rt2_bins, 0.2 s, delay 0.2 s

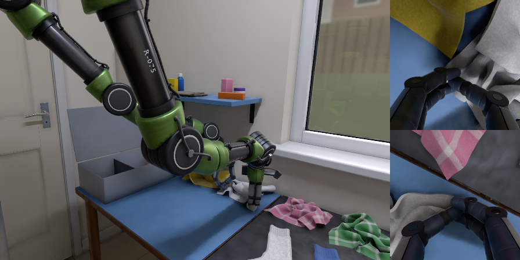R 608 -235 31, -1 0 -100, -86 -51 1, 0, tips 0 1 139, 12 2 143, -12 2 143. L 641 -83 33, 0 0 -100, 74 -67 0, 0, tips 0 -1 140, 12 -1 143, -12 -2 143. Base. Camera -126 -588 467, 74 64 -22, 65 -76 1

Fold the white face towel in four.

0 128 127 131 128 128 128 223 128 124 128 128 131 128 128 131 128 127 128 131 128 128 128 219 128 132 128 128 125 129 128 125 128 128 128 128
